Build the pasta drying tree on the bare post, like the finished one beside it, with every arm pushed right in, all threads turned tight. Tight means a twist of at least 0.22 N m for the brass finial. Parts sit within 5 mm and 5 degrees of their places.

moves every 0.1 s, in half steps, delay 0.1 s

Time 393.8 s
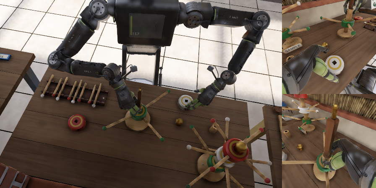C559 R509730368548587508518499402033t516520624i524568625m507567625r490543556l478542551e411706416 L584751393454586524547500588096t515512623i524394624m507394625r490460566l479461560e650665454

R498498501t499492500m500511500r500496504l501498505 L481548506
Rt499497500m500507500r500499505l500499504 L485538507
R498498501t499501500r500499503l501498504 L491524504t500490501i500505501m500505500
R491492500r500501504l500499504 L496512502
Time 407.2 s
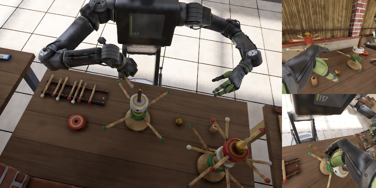C559 R494701396483598496580516558007t515536624i524558626m506558625r490543556l478541551e417677396 L599702384427568488523539589096t515511624i524395625m506395625r491460566l478461560e637700482

R580468477488466497500
R587478469485464496500
R592492460484464494500
R596506454483462492500e583466480
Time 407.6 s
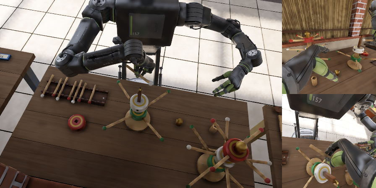C559 R512693390486598483563522575007t515536624i524558626m506558625r490543556l478541551e439671385 L599702384427568488523539589096t515511624i524395625m506395625r491460566l478461560e637700482

R592522447482462490500e577466487
R589532440484466490500e578490493
R578542440487470491500e570512499
R568548443489472490500e564512501
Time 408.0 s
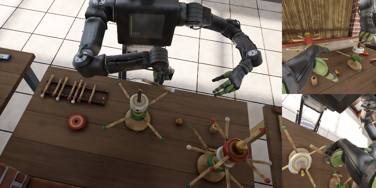C559 R533697378498595470541528587007t515536624i524558626m506558625r490543556l478541551e458666381 L599702384427568488522539589096t515511624i524395625m506395625r491460566l478461560e637700482

R556548448490476492500e546500503
R539546456491482491500t500511497i498493497m500494498e531488501
R513540470495488494500e506484499
R489532485496492495500e481488498
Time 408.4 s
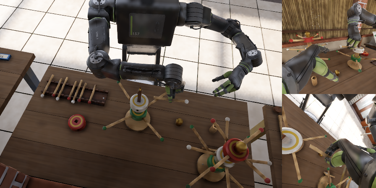C559 R547707366510593464527532591007t515536624i524558625m506558625r490543556l478541551e469666381 L600702384427568488522539589096t515511624i524395625m506395625r491460566l478461560e637700482

R476522496e472498497 Le501496502
R475512503
R484506503
R490506502t502513496i499495498
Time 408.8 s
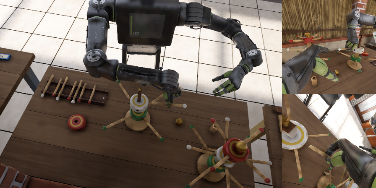C559 R544712364513592462524534591007t514535624i523557625m506558626r490543556l478541551e465665381 L599702384427568489523539589096t515511624i524395625m506395625r491460566l478461560e637699482

hold
hold
hold
hold
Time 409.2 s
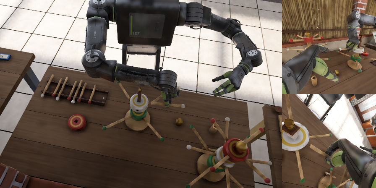C559 R543713364513592463524534591007t514535624i523558625m506558626r490543556l478541551e464666381 L600702384427568488522539589096t515511624i524395625m506395625r491460566l478461560e637700483

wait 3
R496498502
hold
hold
R496500502
hold
hold
R498502501
R496506502499500498500
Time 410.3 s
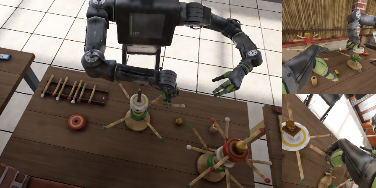C559 R542713364513592463524534591007t514535624i523558625m506558626r490543556l478541551e464665381 L599702384427568488522539589096t515511624i524395625m506395625r491460566l478461560e637700483

R496510500500500496500
R495510498500502496500
R496508500
hold
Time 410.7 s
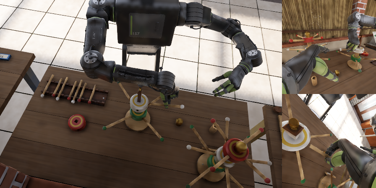C559 R542714364515592462526533591007t514535624i523558625m506558626r490543556l478541551e462667381 L599702384427568488522539589096t515511624i524395625m506395625r491460566l478461560e637700483

R496500502
hold
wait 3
R496502502m499493496
R494504501
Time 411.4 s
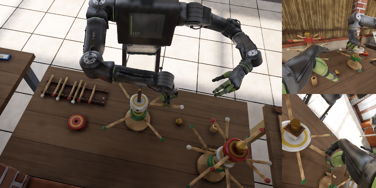C559 R542715364515591462526533591007t514535624i523558625m506558626r490543556l478541551e462667381 L600702384427568488522539589096t515511624i524395625m506395625r491460566l478461560e637700483

R491506500
R491504500
R492502501m500495498
R493500503
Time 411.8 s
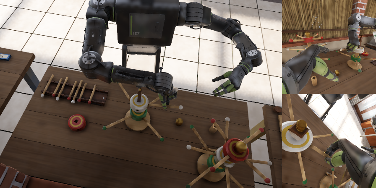C559 R540716364515591462526533591007t514535624i523558625m505557625r490543556l478541551e461668381 L599702384427568488522539589096t515511624i524395625m506395625r491460566l478461560e637700483

R493498503
R492498501
R492498501
hold
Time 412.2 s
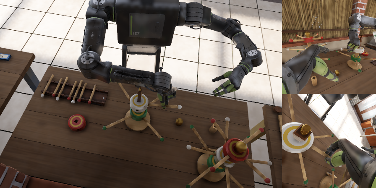C559 R539716364515591462526533591007t514535624i523558625m506558625r490543556l478541551e459668381 L600702384427568488522539589096t515511624i524395625m506395625r491460566l478461560e637700483

R495498502
R492498501
hold
hold
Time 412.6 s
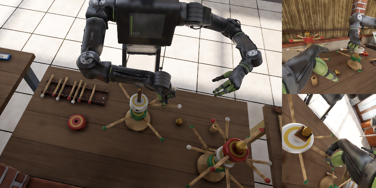C559 R539715364515591462526533591007t514535624i523558625m506558625r490543556l478541551e459668381 L600702384427568488522539589096t515511624i524395625m506395625r491460566l478461560e637700483

R500502500
R504502500
R504502500
hold
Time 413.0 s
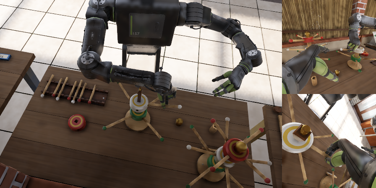C559 R540715364515592462526533591007t514535624i523558625m506558625r490543556l478541551e459668381 L599702384427568489523539589096t515511624i524395625m506395625r491460566l478461560e637700483

hold
hold
Ri500495499
hold
hold
